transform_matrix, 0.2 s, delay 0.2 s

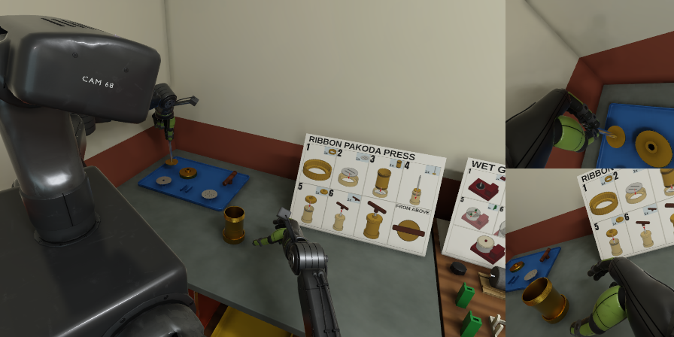R 483 93 81, -13 81 -58, 99 16 1, 82, tips 16 -2 125, 23 95 125, 6 96 125, -10 40 66, -22 39 60. L 507 670 154, -1 1 -100, -41 -91 0, 0, tips 16 -38 124, 23 -50 125, 6 -54 126, -10 -43 56, -22 -42 51. Base. Camera -16 -346 669, 60 62 -50, 74 -67 5
right matrix: -0.098 0.986 -0.131 0.483 0.567 0.164 0.807 0.093 0.818 0.005 -0.575 0.081; gripper: 0.082; thumb: 0.016 -0.002 0.125; index: 0.023 0.095 0.125; middle: 0.006 0.096 0.125; ring: -0.010 0.040 0.066; little: -0.022 0.039 0.060
left matrix: 0.913 -0.408 -0.009 0.507 -0.408 -0.913 0.008 0.670 -0.011 -0.004 -1.000 0.154; gripper: 0.000; thumb: 0.016 -0.038 0.124; index: 0.023 -0.050 0.125; middle: 0.006 -0.054 0.126; ring: -0.010 -0.043 0.056; little: -0.022 -0.042 0.051
base: 0.000 0.000 0.000

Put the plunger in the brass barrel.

right matrix: -0.099 0.987 -0.131 0.482 0.567 0.164 0.807 0.093 0.818 0.005 -0.575 0.081; index: 0.024 0.096 0.125; middle: 0.007 0.096 0.125; ring: -0.010 0.040 0.065; little: -0.021 0.039 0.060
left matrix: 0.822 -0.569 -0.009 0.497 -0.569 -0.822 -0.002 0.581 -0.006 0.006 -1.000 0.189; thumb: 0.015 -0.049 0.120; index: 0.022 -0.045 0.123; middle: 0.006 -0.046 0.122; little: -0.022 -0.042 0.050
